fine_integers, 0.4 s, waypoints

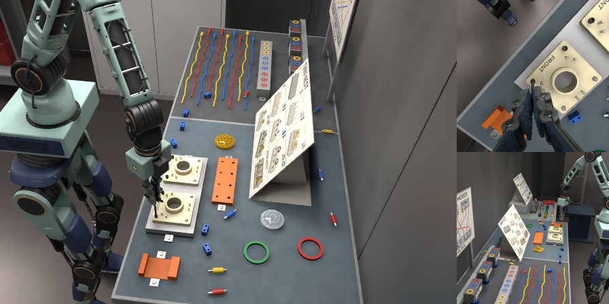R 362 -200 132, -1 0 -100, 54 84 0, 4. Base. Camera 589 -889 1001, -4 71 -70, 99 9 4
36157,-19999,13230,-8820,-30062,-21,367,0,0,0

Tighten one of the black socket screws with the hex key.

36146,-19984,12945,-21625,-22717,62,0,-21,-7,1
